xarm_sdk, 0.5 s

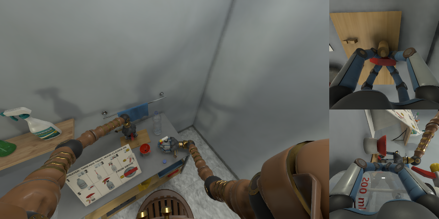R 565 -23 85, 18 98 -6, 72 -9 69, 4, tips 0 -18 174, 5 -4 173, -5 5 173, -19 2 171. L 720 240 35, 0 0 -100, 52 85 0, 31, tips 0 26 177, 24 3 177, -3 -25 177, -26 -3 177. Base. Camera 117 -11 1038, 67 -10 -74, -14 -99 0
right.set_servo_cartesian([565.2, -23.5, 85.0, 95.1, -46.1, 165.7])
right.set_gripper_position(16)
right.move_thumb(0.0, -17.8, 173.9)
right.move_index(4.9, -4.3, 173.3)
right.move_middle(-4.7, 5.5, 173.4)
right.move_ring(-19.1, 1.7, 171.4)
left.set_servo_cartesian([720.1, 239.6, 35.2, 179.8, 0.0, 148.4])
left.set_gripper_position(135)
left.move_thumb(0.0, 26.1, 177.4)
left.move_index(24.0, 3.2, 176.9)
left.move_middle(-3.0, -24.7, 177.2)
left.move_ring(-25.6, -2.8, 176.8)
base.move(0.0, 0.0, 0.0)

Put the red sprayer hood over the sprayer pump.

right.set_servo_cartesian([565.1, -23.3, 85.0, 95.7, -46.1, 165.3])
right.set_gripper_position(0)
right.move_thumb(0.0, -7.8, 168.4)
right.move_index(-12.7, -0.2, 161.1)
right.move_middle(0.4, -13.1, 160.4)
right.move_ring(-8.9, 0.2, 166.5)
left.set_servo_cartesian([696.3, 204.9, 106.2, 181.9, -2.0, 164.4])
left.set_gripper_position(70)
left.move_thumb(0.0, 13.9, 171.1)
left.move_index(9.1, -11.1, 169.0)
left.move_middle(8.0, -7.7, 168.2)
left.move_ring(-9.6, 11.0, 167.8)
base.move(0.1, -0.1, 0.0)
